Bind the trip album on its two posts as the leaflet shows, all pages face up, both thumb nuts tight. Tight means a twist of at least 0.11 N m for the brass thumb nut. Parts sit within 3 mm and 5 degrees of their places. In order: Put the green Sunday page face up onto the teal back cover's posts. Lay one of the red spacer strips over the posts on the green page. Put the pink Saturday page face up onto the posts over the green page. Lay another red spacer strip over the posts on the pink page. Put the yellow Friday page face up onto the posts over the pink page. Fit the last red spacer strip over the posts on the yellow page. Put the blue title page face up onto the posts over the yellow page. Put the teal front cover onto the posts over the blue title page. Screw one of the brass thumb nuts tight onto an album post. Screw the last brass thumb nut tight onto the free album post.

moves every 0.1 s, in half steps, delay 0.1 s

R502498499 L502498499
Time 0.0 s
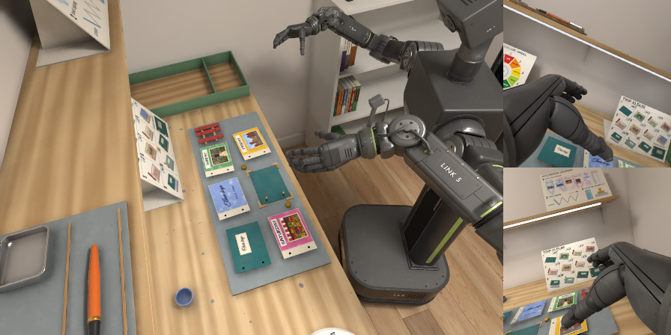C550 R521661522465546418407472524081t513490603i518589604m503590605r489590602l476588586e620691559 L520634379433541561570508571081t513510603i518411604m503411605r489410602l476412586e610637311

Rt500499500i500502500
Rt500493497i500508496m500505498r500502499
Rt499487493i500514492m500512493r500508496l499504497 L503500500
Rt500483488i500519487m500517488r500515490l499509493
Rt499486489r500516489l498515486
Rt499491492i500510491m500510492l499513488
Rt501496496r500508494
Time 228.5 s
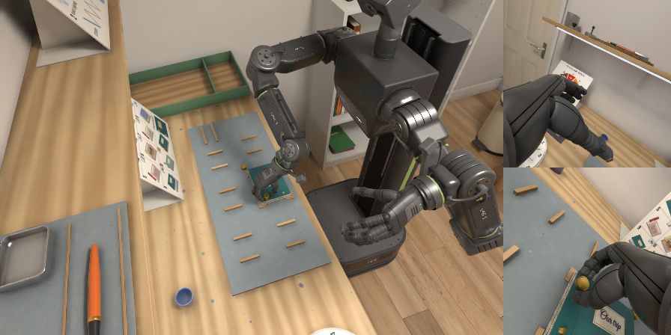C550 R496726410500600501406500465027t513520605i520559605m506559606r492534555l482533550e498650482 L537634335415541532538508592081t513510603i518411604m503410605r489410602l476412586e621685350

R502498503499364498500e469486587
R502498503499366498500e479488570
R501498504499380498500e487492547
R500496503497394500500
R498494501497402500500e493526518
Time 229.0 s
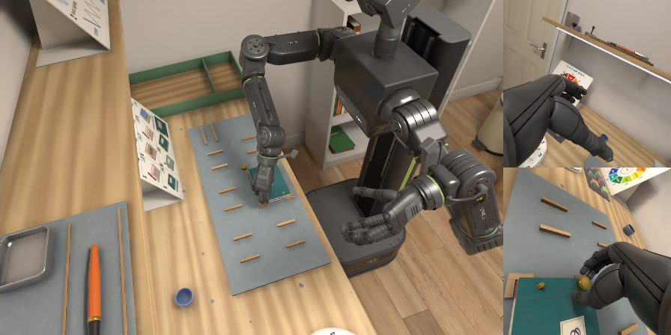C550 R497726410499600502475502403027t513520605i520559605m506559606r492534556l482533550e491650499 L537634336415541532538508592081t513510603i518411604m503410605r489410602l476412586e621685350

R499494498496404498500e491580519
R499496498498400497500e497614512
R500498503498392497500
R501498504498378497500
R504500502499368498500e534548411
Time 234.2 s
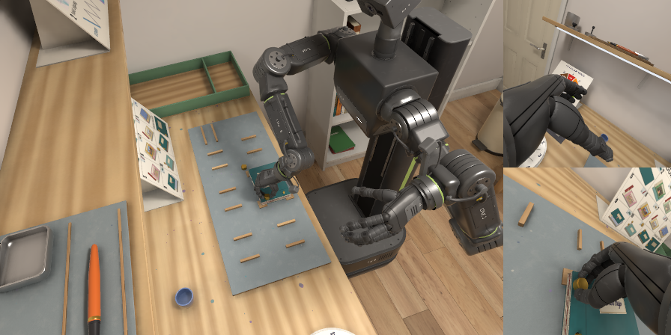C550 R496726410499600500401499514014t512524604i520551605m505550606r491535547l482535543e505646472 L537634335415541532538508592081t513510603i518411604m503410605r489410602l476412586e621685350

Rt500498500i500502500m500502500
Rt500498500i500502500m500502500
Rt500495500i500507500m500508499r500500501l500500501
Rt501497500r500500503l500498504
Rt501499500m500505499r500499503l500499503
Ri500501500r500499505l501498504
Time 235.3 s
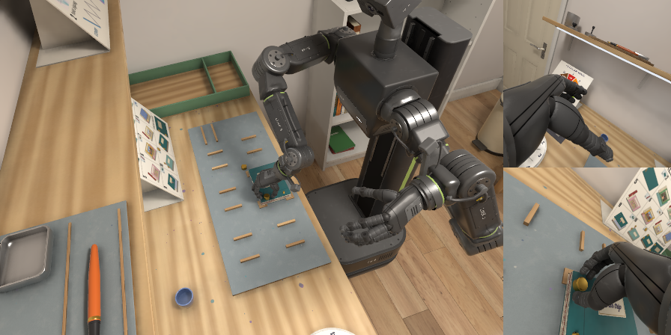C550 R496725410499600501400499504027t512520604i520559606m505559605r491534554l482533549e503646474 L537634335415541532538508592081t513510603i518411604m503410605r489410602l476412586e621685350

R500500503500372500500
R500498503500366500500
R502498503500364500500
R502498503499368498500e477494571
R502498503499380498500
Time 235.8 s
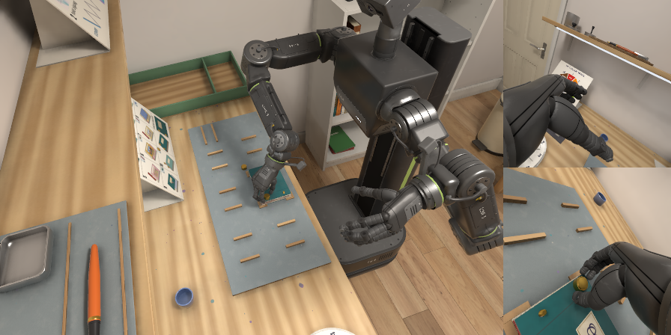C550 R496726410499600502434501424027t513520604i520559606m505559605r491534555l482533550e492651494 L537634336415541532538508592081t513510603i518411604m503410605r489410602l476412586e621685350

R500498503498392497500e494490526
R498496501497402500500e493528518
R498494497496404498500e491584521
R499496498498402497500e497614512
R501498504499392496500
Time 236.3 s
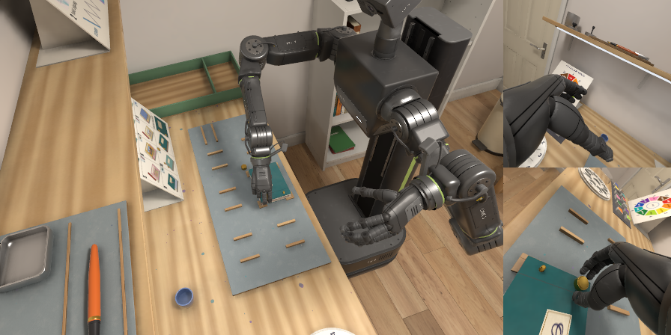C550 R496725410498600502510502401027t513520604i520559606m505559605r491534555l482533550e490654502 L537634335415541532538508592081t513510603i518411604m503410605r489410602l476412586e621685350

R501498504498378497500
R502500503498368497500e534548411
R506500501499364498500e547512377
R506496501499392498500e545486388
R504494499500436500500
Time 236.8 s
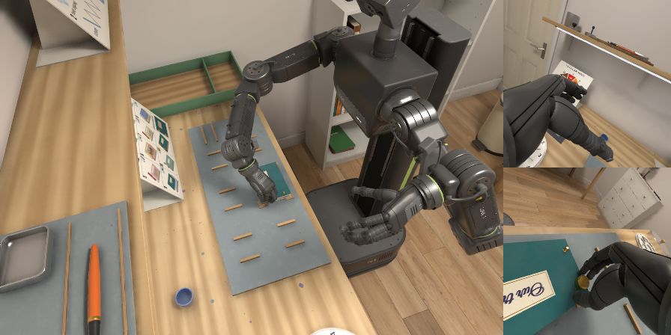C550 R496726410500600501584501445027t513520604i520559606m505559605r491534555l482533550e495670491 L537634336415541532538508592081t513510603i518411604m503410605r489410602l476412586e621685350

R501496502
R501498504501492502500
hold
hold
Rt500503500i500495499m500497500
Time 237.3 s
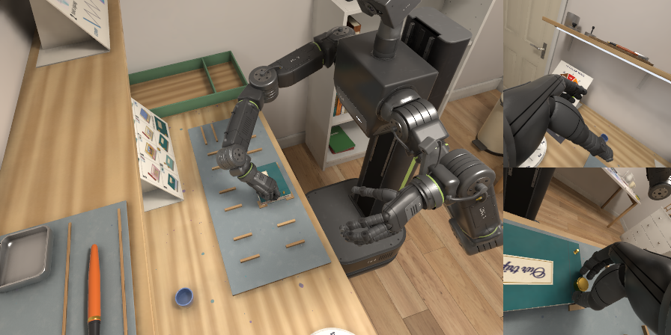C550 R496725410500600500596500471027t513520604i520559606m505559605r491534555l482533550e498668482 L537634336415541532538508592081t513510603i518411604m503410605r489410602l476412586e621685350

Rt500504500i500494499m500495500
Rt500504500i500494500
Rt500504500i500496500m500495500
Rt500504500i500496500m500495500
Rt500499500i500495500m500495500
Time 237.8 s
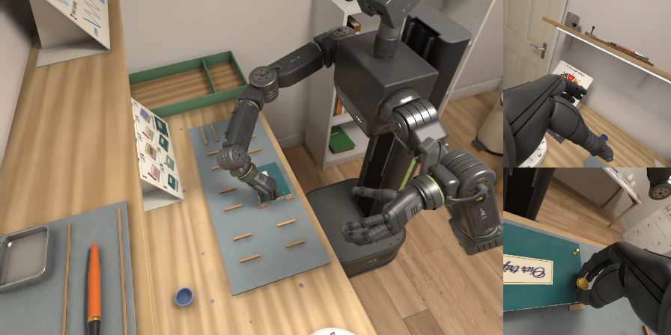C550 R496725410500600501596500471017t513523604i520553605m505554605r491534555l482533550e498668482 L537634336415541532538508592081t513510603i518411604m503410605r489410602l476412586e621685350

Rt500501500i500499500m500499500
Rt501507498i499498499m500498498r500500499
Rt501514496i499496498m500496497r500500497l501500498
Rt501515496i499494498m500495498
R501498502498510501500m500494498
R501498502498546501500i499493498r500500498l501500498
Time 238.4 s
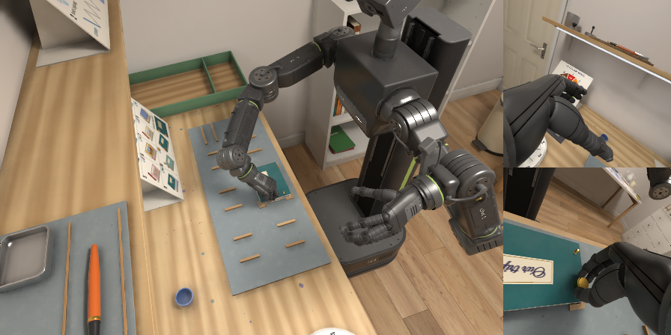C550 R496726410500600501596500471013t513526604i520551605m505552605r491534553l482533548e498668482 L537634336415541532538508592081t513510603i518411604m503410605r489410602l476412586e621685350

R501498502498584501500r500500498e461482583
R500498503498612501500t500512496i499494498r500500498l500500498
R500498503497622500500e465448585
R501498502496620498500r500500498l500500498
R503498500496614498500e497388520
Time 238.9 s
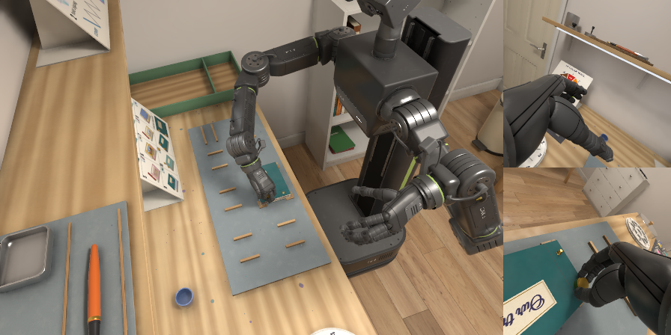C550 R496726410498600501557502418013t512526604i520551605m506552605r492534551l482533546e492663496 L537634336415541532538508592081t513510603i518411604m503410605r489410602l476412586e621685350

R504498502496594498500
R502498503497572500500t502513496r500501498l500501499
R501498502497556500500
R502498506499548498500e557400429
R502498506500546497500
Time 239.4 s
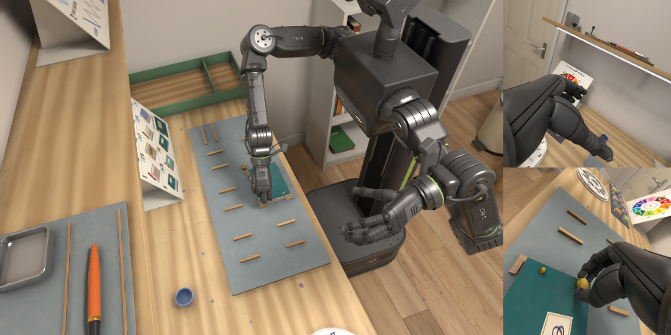C550 R496726410499600500499500400013t512525604i520550605m505552605r492535548l482534544e495638493 L537634336415541532538508592081t513510603i518411604m503410605r489410602l476412586e621685350

R504500505502560499500e479536523
R501498502498586501500e452600553
R498496501497610502500e459626532
R497496502497622502500t504511497m499492497r500501499l500501499
R498496501497626502500
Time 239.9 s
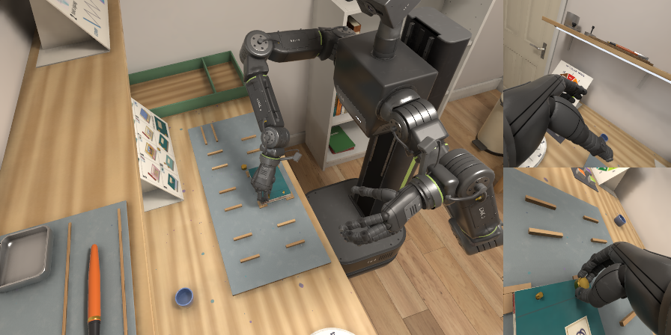C550 R497726410500600501453501412013t512526604i520550605m506553605r492535548l482534544e493644495 L537634336415541532538508592081t513510603i518411604m503410605r489410602l476412586e621685350

R500496500500626503500e522564432
R502498503498626501500e540520409
R504498505500626500500e566458387
R504496505501604502500e573434393
R502494503502566503500
